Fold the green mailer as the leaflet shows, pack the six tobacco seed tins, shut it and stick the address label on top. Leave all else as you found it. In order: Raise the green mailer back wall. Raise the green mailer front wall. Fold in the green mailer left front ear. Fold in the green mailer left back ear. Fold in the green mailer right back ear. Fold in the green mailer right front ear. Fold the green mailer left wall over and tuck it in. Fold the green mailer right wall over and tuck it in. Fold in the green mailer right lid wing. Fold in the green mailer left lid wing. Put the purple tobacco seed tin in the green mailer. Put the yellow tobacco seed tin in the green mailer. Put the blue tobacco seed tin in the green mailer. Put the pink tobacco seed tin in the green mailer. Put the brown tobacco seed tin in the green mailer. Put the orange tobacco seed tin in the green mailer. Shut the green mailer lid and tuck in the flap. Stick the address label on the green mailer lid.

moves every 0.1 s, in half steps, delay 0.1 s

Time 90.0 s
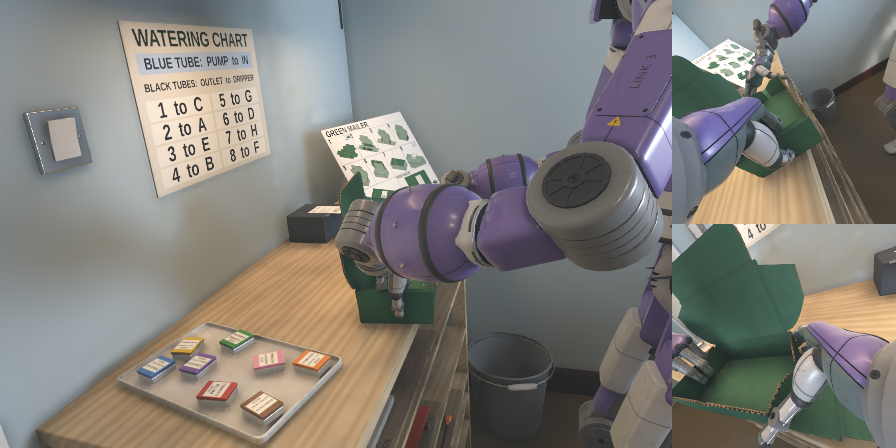C517 R527598485481556420403504526096t514471613i521620615m504619617r488616617e630558502 L516599434503599513474513404006t517464624i523443625m506443624r489456555e556538355

Ri500495503m500498501r500498501
Rt500505503i500493504m500496502r500497502
Rt500504503i500491505m500495503r500497502
Rt500505503i501491505m500495503r500497502
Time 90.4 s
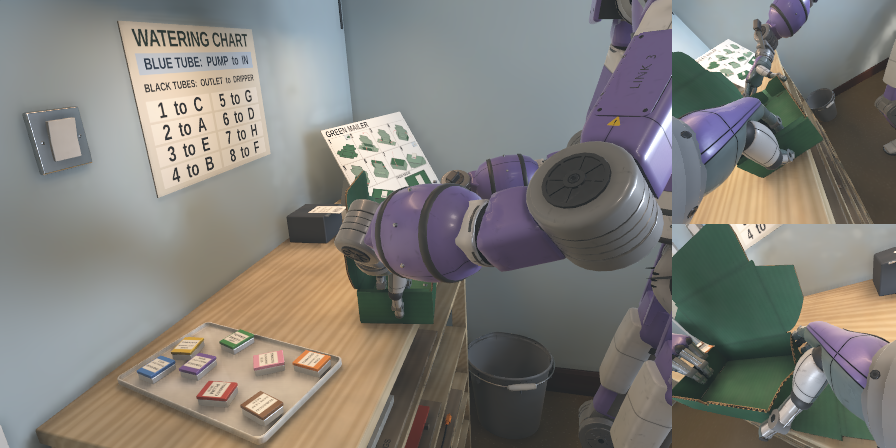C517 R527598485480556420404504526096t514475615i520617617m504617618r488614618e630558502 L516599434503599513474513404006t517464624i523443625m506443624r489456555e556538355

Rt500508503i501492504m500495502r500496502
Rt501509504i501492504m500494502r500496502 L500506500
Rt501509504i501491504m500494502r500496502 L500512500
Rt500504501i501493503 L500516500t501493498
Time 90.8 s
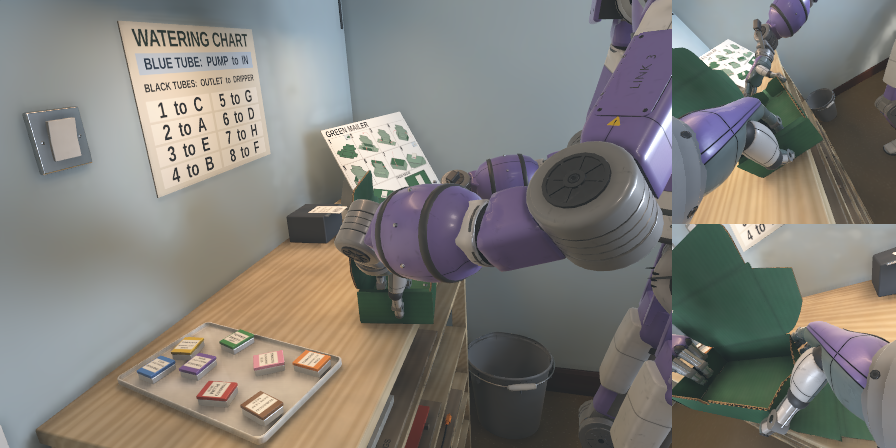C517 R527598486480556420404503527096t514478617i521616618m504615620r488611620e631558501 L516599434503599513474513404006t517464624i523443625m506443624r489456555e556538355

Rt501502500i501495503m500496502r499498501 L502520499i500503500
Rt501500499i501496502 L502524499497500499500
Rt500498499 L502530499t499493498i500503499
Rt500498499i501495502m500496501 L501530497
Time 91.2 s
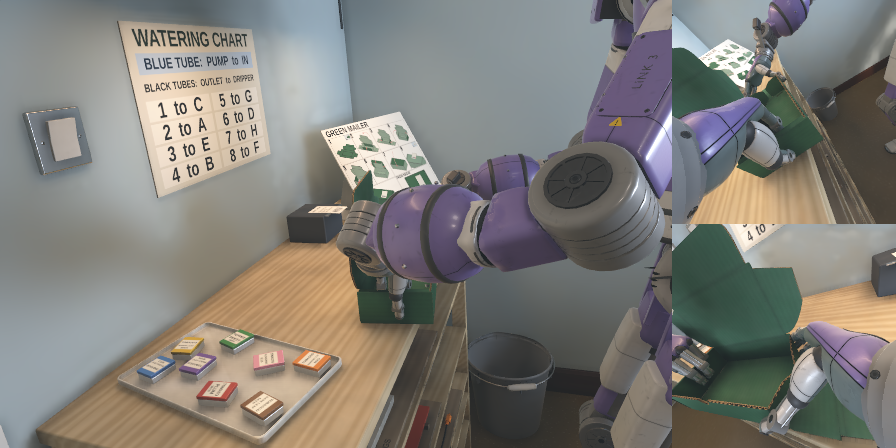C517 R527598485479556420404503527096t515477616i521617618m504616620r488610620e631558501 L516599434501599513473513405007t517466624i524445625m506444623r489457554e556538356

Rt500498499m500497501
Li499502499
hold
hold
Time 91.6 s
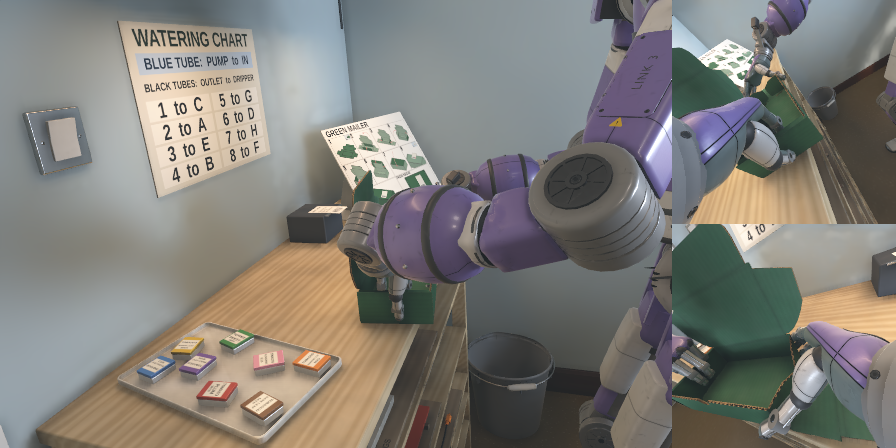C517 R527598485480556420404503527096t515475615i521617618m504616620r488610620e630558501 L516600434501599513473513405007t517466624i523445625m506444623r489457554e556538356

hold
Rt500499500i500497502m500498501 Lt499497499i500501500r500500501
L501524497t500501500i500499500r500500501
Lt500501500m500499500r500500501
Ri501496502 Lt500501500i500498500m500497500r500500501
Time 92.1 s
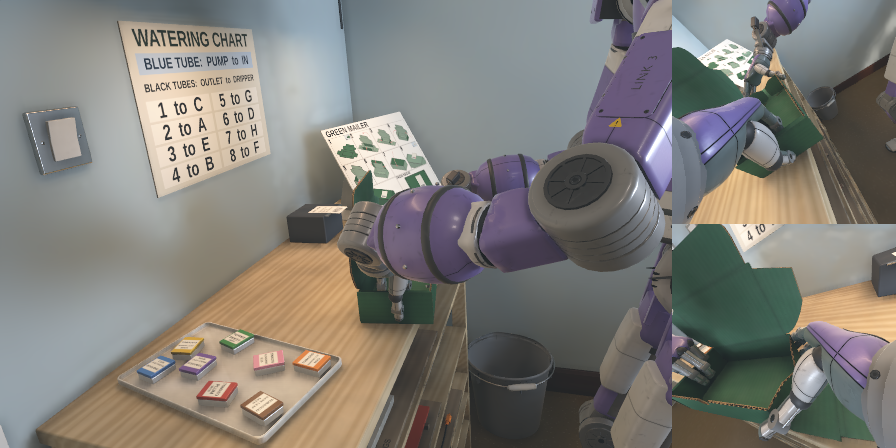C517 R527598486480556420404503527096t515474615i520617618m504616621r488610620e631558501 L516600435501599513473513405009t517468625i523444625m506444623r489457553e556538356

L501520493t500501500i500497500m500496500
L503510492496494495500t500503499i500495500m500495500
L505494491494490496500t499509499i500488500m500490501r500502506
R510502492499502498500 L506462493494492496500t498515500i501484501m500485502r500503511
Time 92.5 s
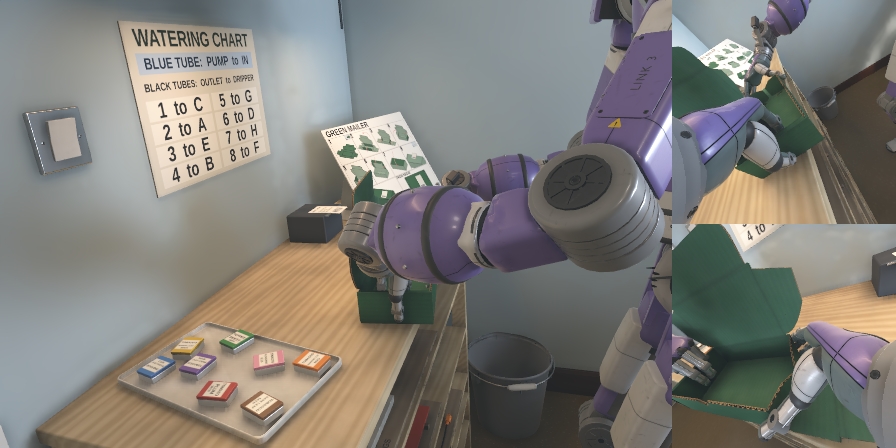C517 R527598485480556420404503526096t515474615i521616618m505615621r488609621e631558501 L516600434501599512476512404016t517471624i523440625m506439623r489457554e557538354

R520502492499508498500r499500500 L503432501497494497500i501485501m500486502r501502510
R527504493499514498500 L502430510495486498500t499507501m500491501
R529504492499516498500 L504444520489476500500t500502500i500496500m500496500r500500503
R527504491499514498500 L510462535487472501500
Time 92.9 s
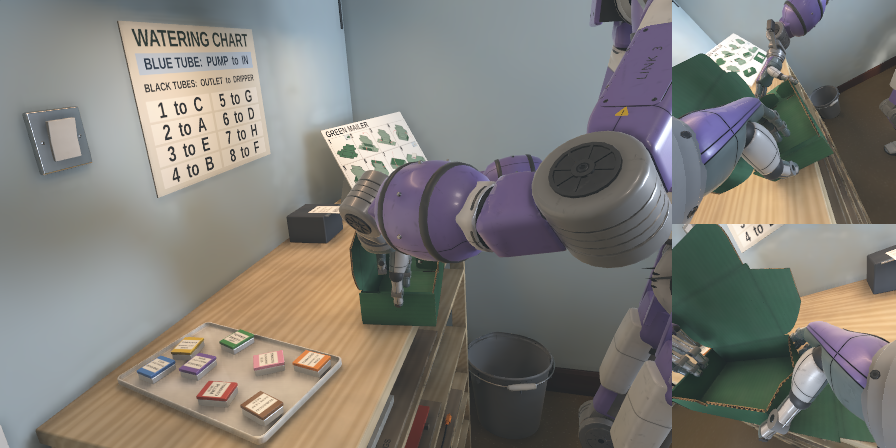C517 R530598484475556421406504533096t515474615i521616619m505615621r489609621e639559498 L517587435501600507484508402046t515484625i524424626m506424625r490459565e555533350

R523502493499512498500 L513480549489476500500
R513502495499508498500 L516500556494490500500e485512536
L521516556496504500500
L514516533498508501500
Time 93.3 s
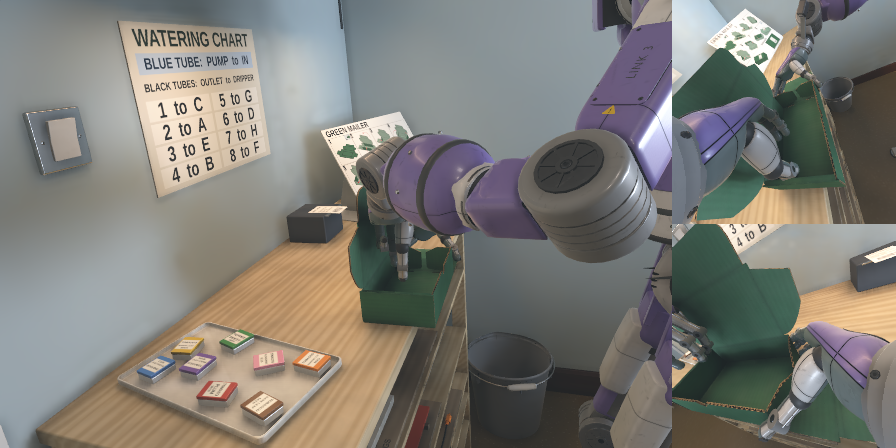C517 R534598482469556423408504540096t515474615i521616619m505615621r489609621e643560496 L520584445500600501496501400046t515484624i524423625m506423625r490460566e552535357

L507508512
R502502499
hold
hold
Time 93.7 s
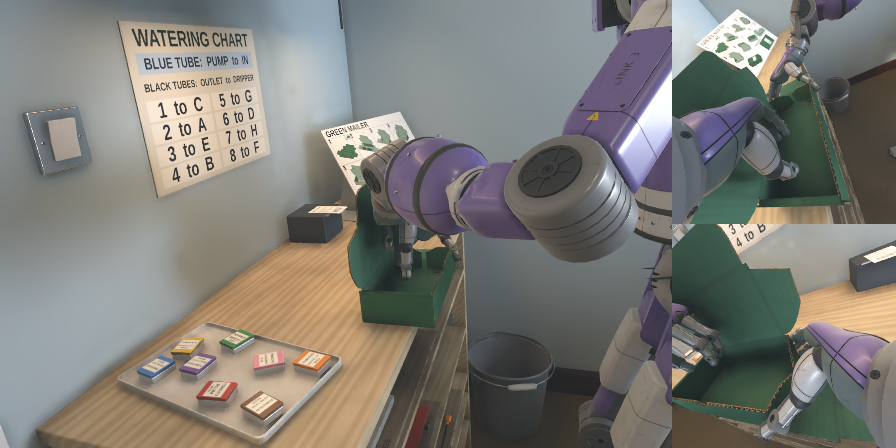C517 R534598482469556423408504540096t515474615i521615619m505615621r489609621e643560496 L522586447500600500493500400046t515484624i524423625m506423625r490460566e552536358

hold
L498500501
hold
hold
hold
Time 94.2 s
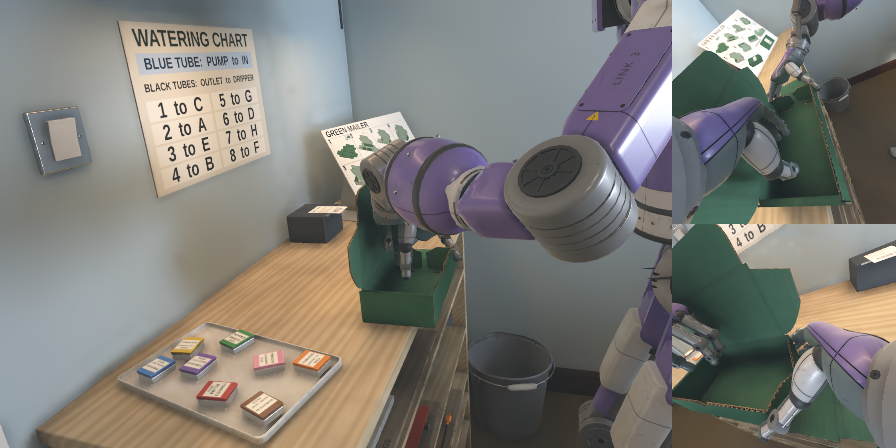C517 R534598482469556423408504540096t515474615i521615619m505615621r489609621e643560496 L521586448500600500493500400046t515484624i524423625m506423625r490460566e552536359

R501502502i500499500r499500500 L506530504500486500500
Ri500500501m500499500r500499500 L511560511500472500500
Rt500499499i500501499m500501499r500501499 L512574508500466500500
R503502507t500498499i500501499m500502499r500502499 L506572504500466500500
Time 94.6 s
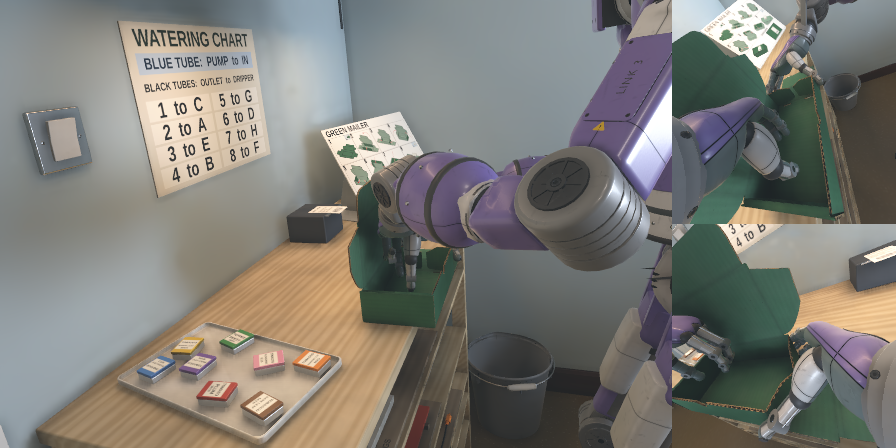C517 R534598483469556423408504540096t515473615i522616619m505615621r489609620e643560496 L523597449500600500513500401046t515484624i524423625m506423625r490460566e556541359

R514500535t500497498i500502498m500503498r499504498 L503560501500478500500
R526498565502498499500t500496498i500504498m500504498r499504498 L501542502
R533496560510488504500t500493494i500510492m500511491r499511493 L501522502
R534498536518476508500t500493493i500512490m499511491r499518486 Lt499497500
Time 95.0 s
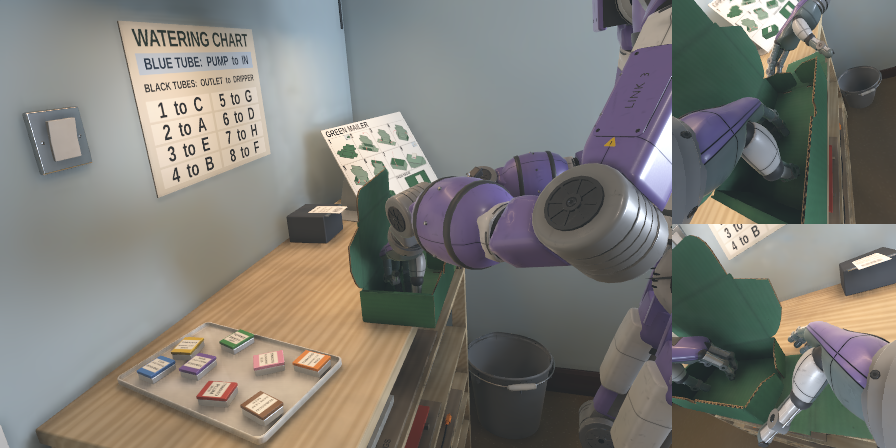C517 R539598492471558424407502537096t515468612i522621615m505621617r489615617e646558502 L523602450500600500519500402048t516487624i524424625m506424625r490460566e560544361

R534496525523472508500m499510491r499515488 L504522494t499496500i500498500m500499500
R534496525523470510500i499504495r499510492 Lt499495500
R535498527523470510500 Lt499494500
R535498527523470508500 Lt499496500
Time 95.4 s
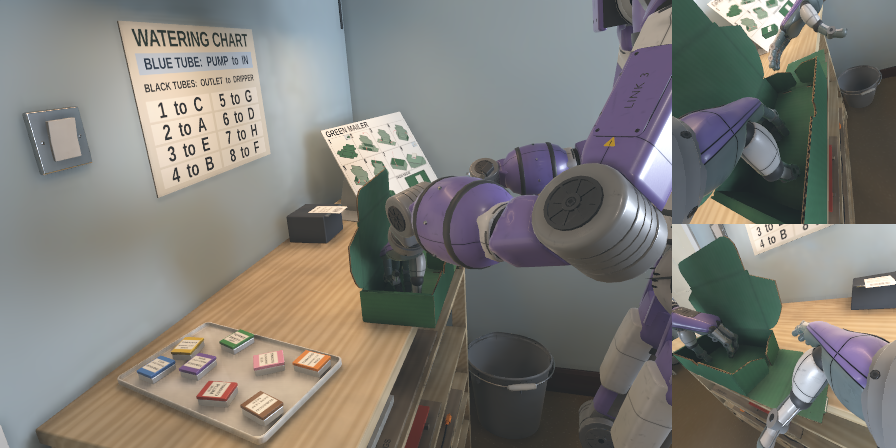C517 R547598498482570430402491516096t515464606i521630607m504631608r487631605e649554510 L523602450500600500520500402049t515487624i524424625m506423625r490460566e560544361

R533498528525470507500 Lt500493500i500502500m500502500r500500499
R533498528525470509500 Lt500489499i500504500m500504499r500500497
R532498530523470510500i500500501 Lt500486499i500505500m500505499
R531500528523470508500 Lr500500497
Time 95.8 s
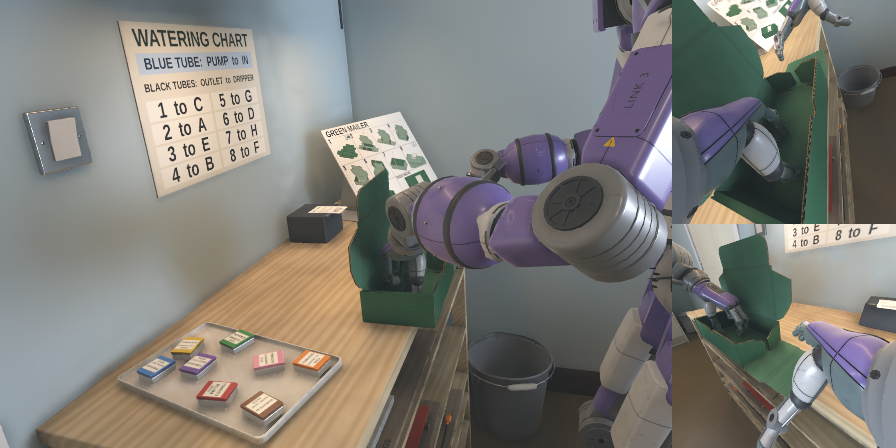C517 R555598504491580441402483492096t515464606i521630606m504631608r487631605e652551516 L523602450500600500520500402047t516486624i524424625m506426624r490460563e560544361

R532500530525470507500 Lt500488499r500500497
R529502529523470508500 Lt500490499i500504500m500499501
R527502530523470508500 Lt500492500i500503500m500498501r500500497
R525500529523470510500 Lt500493500i500502500m500498501r500499498
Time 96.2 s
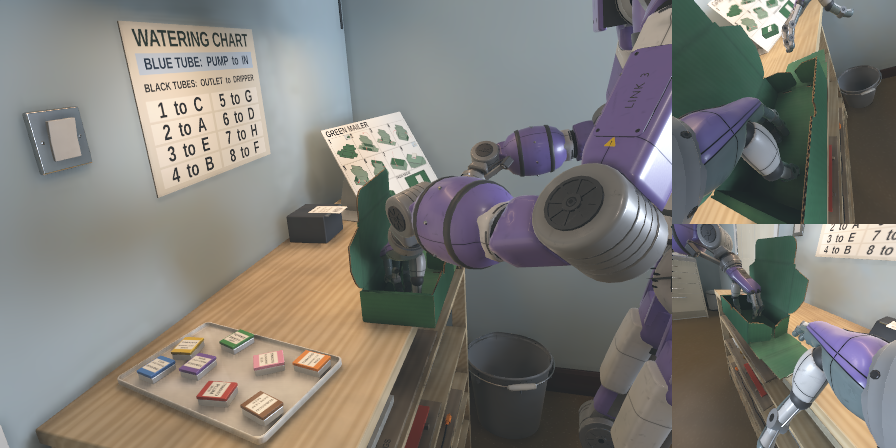C517 R562598511498589455408481467096t515464606i521630607m504631608r487631605e653547522 L523602450500600500520500402046t516486624i524424625m506427625r490460560e560544361

R525498529525470509500 Lt500494500i500501500m500498500
R525500529525470507500 Lt500495500m500498500r500499501
R523500530525470507500 Lt500496500r500500502
R520498528523470510500 Lr500500503
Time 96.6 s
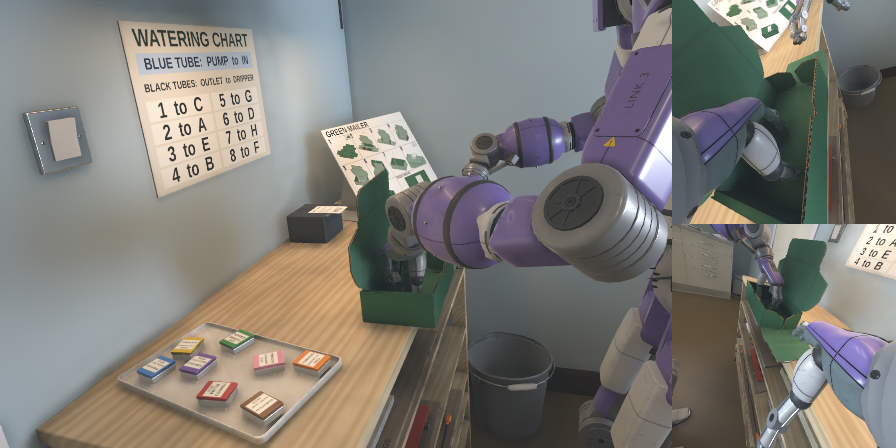C517 R568599518500596472419483444096t515464606i521630607m504631608r487631605e654543526 L523602450500600500520500402048t516486624i524424625m506424625r490459560e560544361

R519496527523470510500 Lt500495500
R519498525523472508500 Lt500493500i500501500m500501500r500500501
R517498526525472507500 Lt500492499i500502500r500500499
R514496524523472508500 Lr500500498
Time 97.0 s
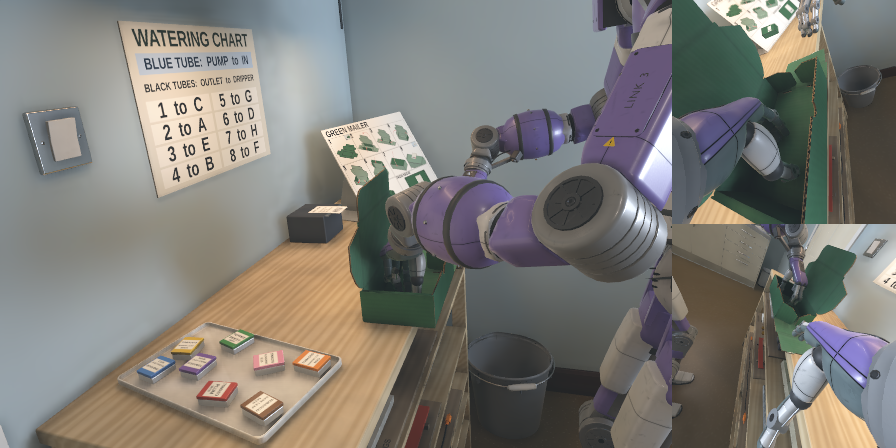C517 R572598524497599489434490426096t515464606i521630607m504631608r487631605e656539530 L523602450500600500520500402047t516486624i524424625m506425625r490459562e560544361

R508496514515482505500
Lt500492500
hold
hold
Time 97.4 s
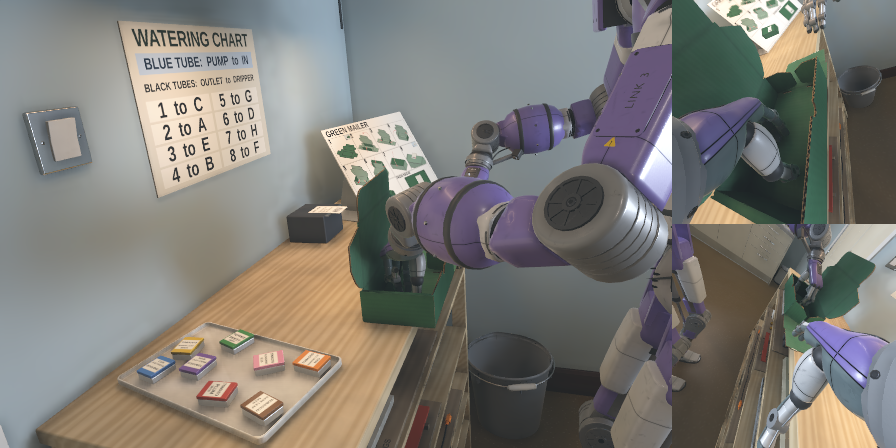C517 R573598526496600495440494420096t515464606i521630607m504631608r487631605e656538531 L523602450500600500520500402047t516486624i524424625m506425625r490459560e560544361

hold
Lt500493500i500502500
R496498502 Li500501500
R494498502 Lt500494500m500499500
Lr500500501
hold
Lt500493500
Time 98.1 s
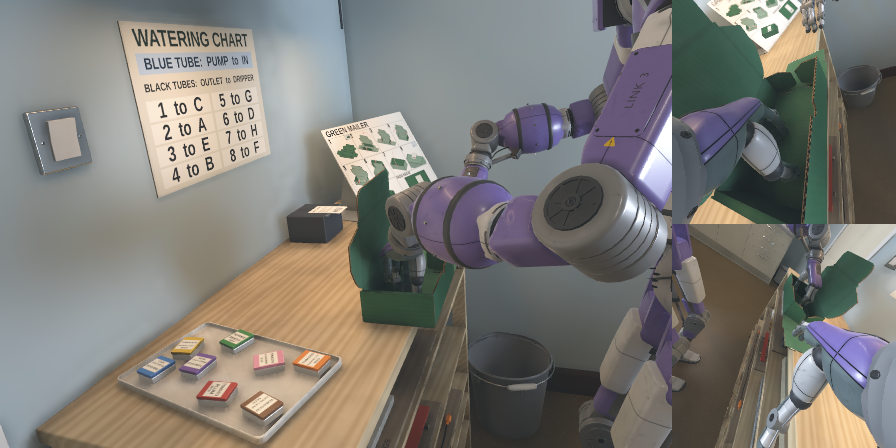C517 R573597526496600495440494420096t515464606i521630607m504631608r487631605e656538531 L523602450500600500520500402048t516486624i524424625m506425625r490459561e560544361

Li500502500m500501500
Rt516511507i501502498m500501500 Lr500500499
Rt548539510i503506496m500504501r499503499
Rt565573497i504509494m500515498r498506498
Rt550598475i505510492m501520494r496511495
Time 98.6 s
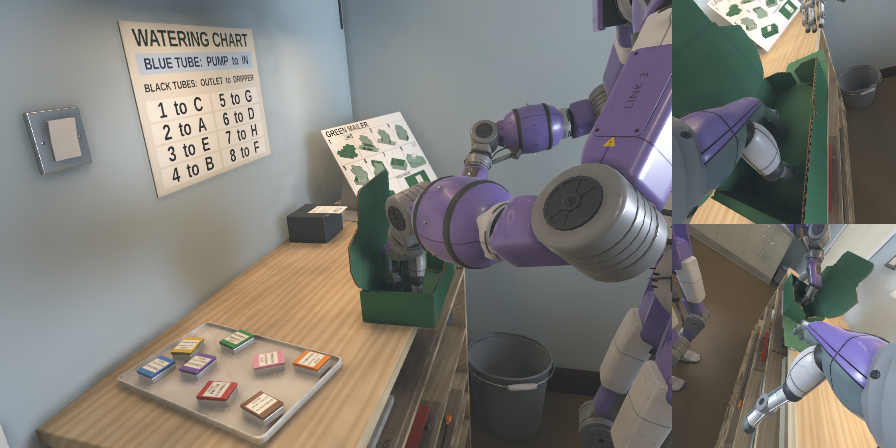C517 R573597526495600495440493420096t561498616i523636603m504638608r486634604e656538531 L523602450500600500520500402047t516486624i524424625m506426625r490459560e560544361

Rt504600460i503506495m501516494r496510494
Rt475571468i502504497
Rt473535485i501502498m500501499
Rt484512496m500500499
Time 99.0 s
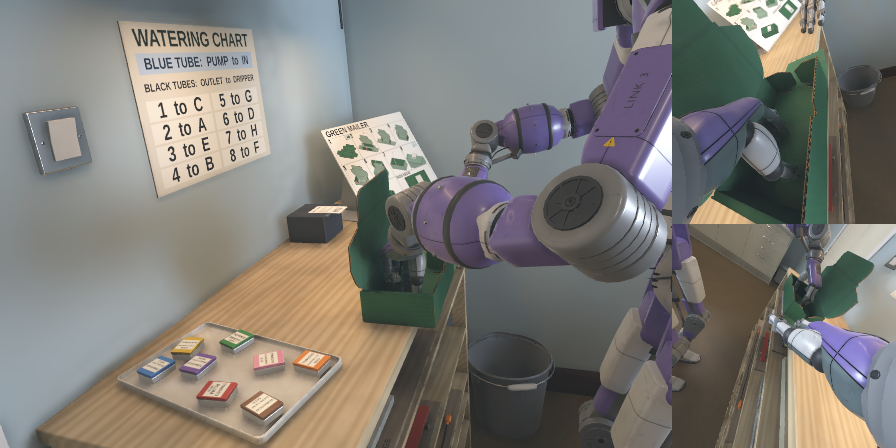C517 R573597526496600495440494420034t564599576i527643598m505653602r483644598e656538531 L523602450500600500520500402047t516486624i524424625m506426625r490459560e560544361

R500506504499498503500t491504500m500500499
R503526514498488512500
R506550526498478520500t497501500 Lm500499500
R502564532498472527500t500501499
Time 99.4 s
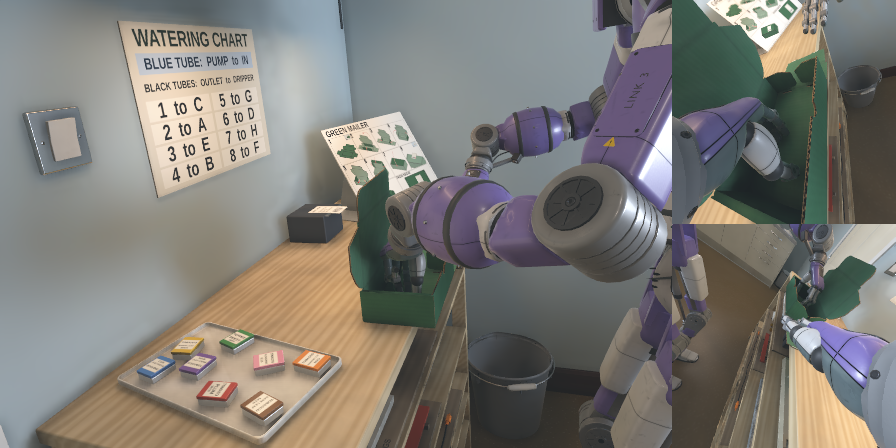C517 R573602529488599493447488416030t555603576i527643597m505653601r482644598e655539530 L523602450500600500520500402047t516486624i524424625m506425625r490459560e560544361

R498568533496470528500
R492568527496472528500
R485566521500474526500
R484566504500482517500t501500500
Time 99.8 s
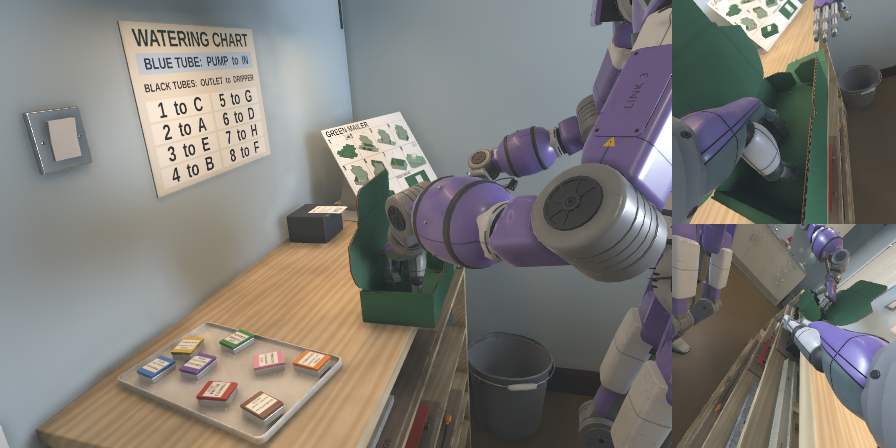C517 R571618534469594486472476407030t556604575i527643597m505653601r482644598e642544527 L523602450500600500520500402048t516486624i524424625m506425625r490459560e560544361

R487560484
R481538454
R475508439 Lm500501500
R484468455t498501500
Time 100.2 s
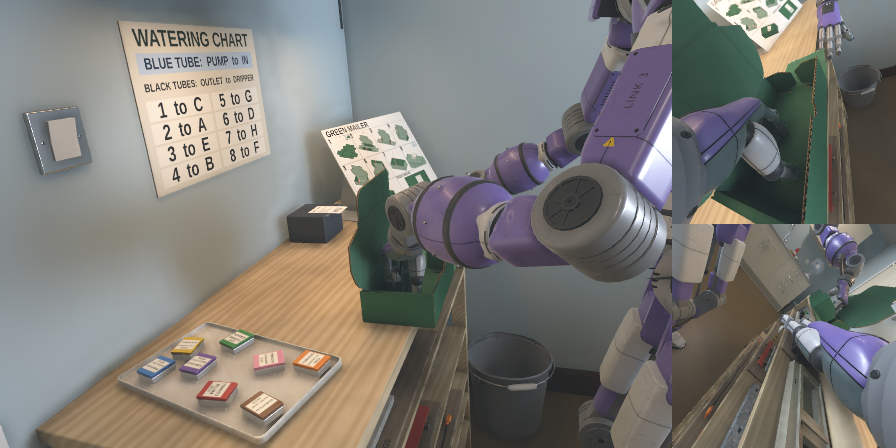C517 R567624526468594485473476407030t557603574i527643597m505653601r482644598e637548522 L523602450500600500520500402047t516486624i524424625m506425625r490459560e560544361

R488434486
R460426512
R425436522t501500500 Lm500499500
R419434509498502496500
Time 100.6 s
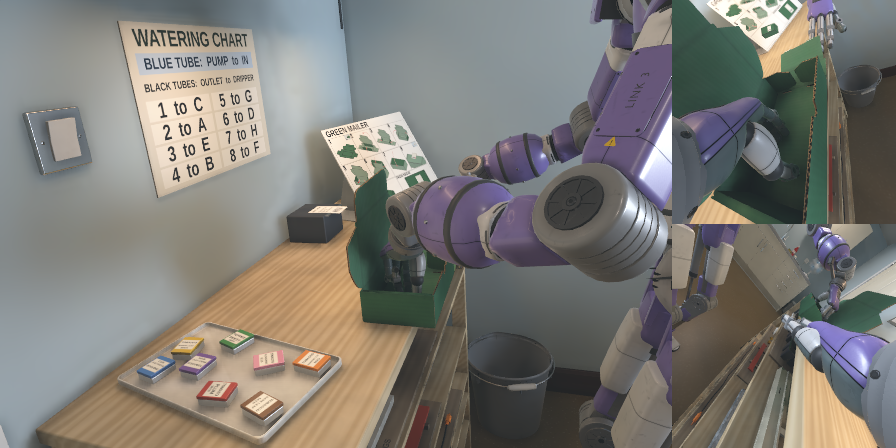C517 R557609527469594486473477407029t557604574i527643597m505653602r483644598e637546525 L523602450500600500520500402047t516486624i524424625m506425625r490459560e560544361

R439426493501504491500m500500501r499501499 Li500501500
R468430474501508482500t499500500
R486434460504512472500t499500500m498502498
R493444445505512470500t499500500 Li500502500m500501500
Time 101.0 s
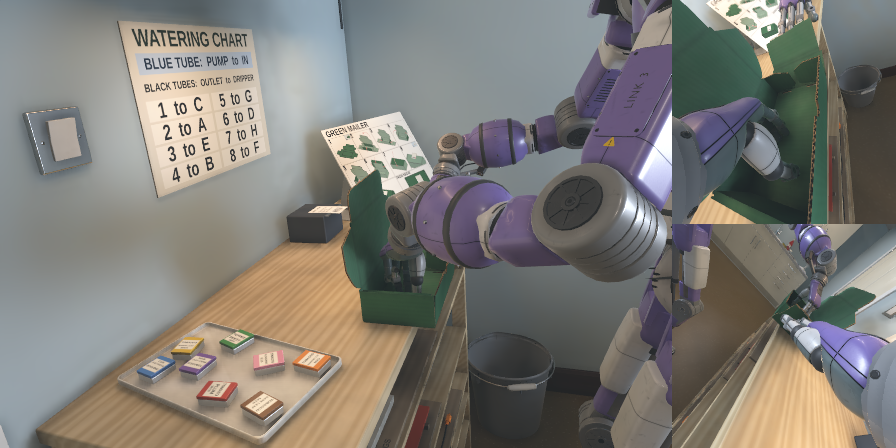C517 R551596522480597489465483408029t556604574i527643597m506652604r482645597e634543528 L523602450500600500520500402048t516486624i524424625m506425625r490459560e560544361

R489452440502510473500m498501499
R483480447488502486500m498502497 Lt500492499
R482506462475496497500
R488514481479496502500 Lt500493499
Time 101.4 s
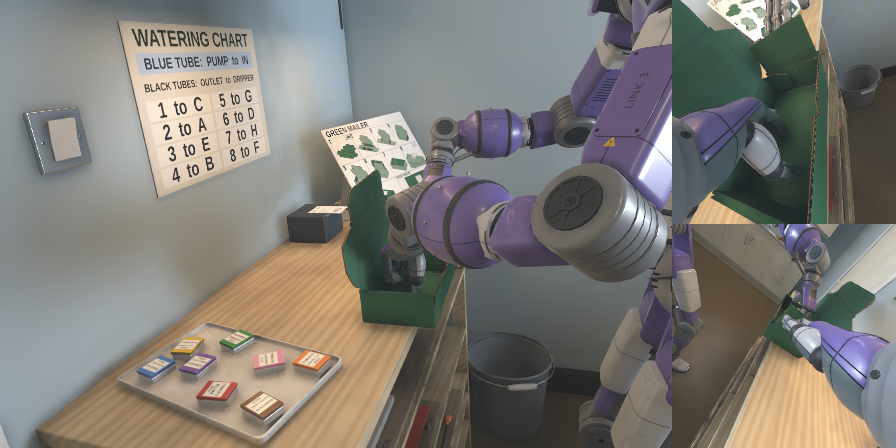C517 R549591511491598484461481410029t556604574i527643597m503652603r482645597e630544527 L523602450500600500520500402047t516486624i524423625m506426625r490459560e560544361

R493506494m500503496 Lt500493500m500499500
Rm501502497
Rm501502498
Rm501499501
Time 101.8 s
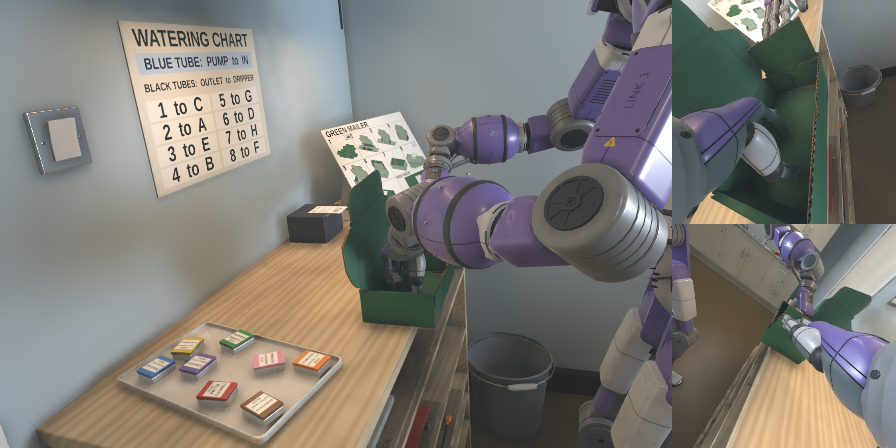C517 R548591510490597480462478410030t556604574i527643597m504654601r482645597e629544526 L523602450500600500520500402048t516486624i524423625m506425625r490459560e560544361

Rt511493504i499496505m501497504r500498502
Rt523468520i499488513m501486512r501480515
Rt514438538i498473522m502473518r504428519
Rt479415545i498472520m502465517r507402485
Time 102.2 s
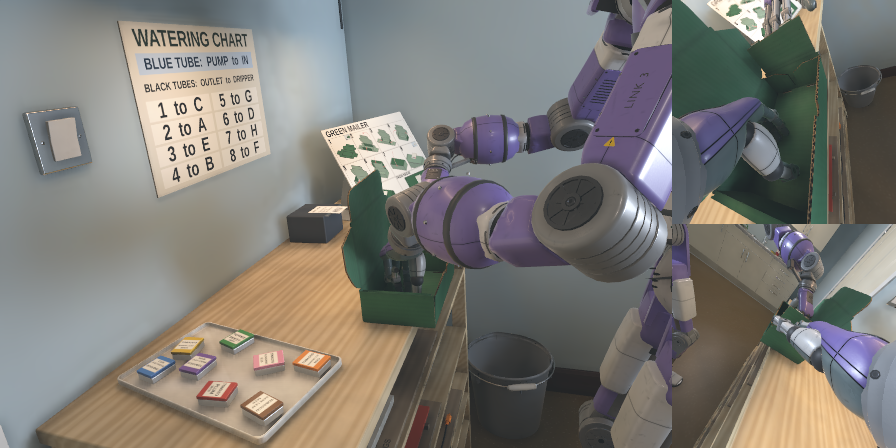C517 R548591510490597480462478410052t576562602i525625614m505632617r485596619e629544526 L523602450500600500520500402048t516486624i524423625m506425625r490459560e560544361

Rt441414530i498481512m502471512r506423455
Rt450443512i499487506m501480505r504467451
Rt466470499m500487503
Rt487489497m500491501
